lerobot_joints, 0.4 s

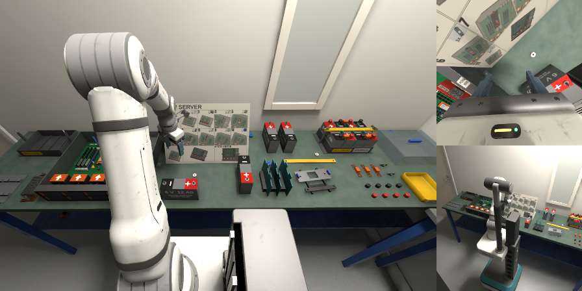R joints 83 26 111 0 43 45, 118 -485 148, 0 0 -100, -79 62 0, 74. Torso joints 555. Base. Head -90 46. Camera -77 69 737, 0 -70 -72, -100 0 0
{"j1.pos": 83.2, "j2.pos": 26.1, "j3.pos": 111.2, "j4.pos": 0.2, "j5.pos": 42.7, "j6.pos": 44.7, "grip.pos": 67, "t1.pos": 554.6, "forward.pos": 0.0, "left.pos": 0.0, "turn_left.pos": 0.0, "pan.pos": -89.9, "tilt.pos": 45.8}

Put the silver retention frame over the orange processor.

{"j1.pos": 87.2, "j2.pos": 25.4, "j3.pos": 112.6, "j4.pos": -0.3, "j5.pos": 42.1, "j6.pos": 44.5, "grip.pos": 67, "t1.pos": 554.6, "forward.pos": 0.1, "left.pos": 0.0, "turn_left.pos": 0.0, "pan.pos": -89.9, "tilt.pos": 45.8}
